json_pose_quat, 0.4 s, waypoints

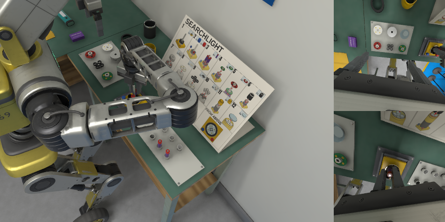R 338 -29 74, 0 0 -100, 59 -80 0, 20. L 295 215 216, 0 0 -100, 0 -100 0, 110. Base. Camera 89 -610 860, 32 46 -83, 87 -49 6
{"right": {"position": [0.338, -0.029, 0.074], "rotation": [0.001, -0.950, -0.312, 0.001], "gripper": 0.020}, "left": {"position": [0.295, 0.215, 0.216], "rotation": [0.000, 1.000, 0.000, 0.001], "gripper": 0.110}, "base": [0.000, 0.000, 0.000]}

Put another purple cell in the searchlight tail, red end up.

{"right": {"position": [0.357, -0.039, 0.107], "rotation": [0.001, -0.961, -0.275, 0.000], "gripper": 0.026}}
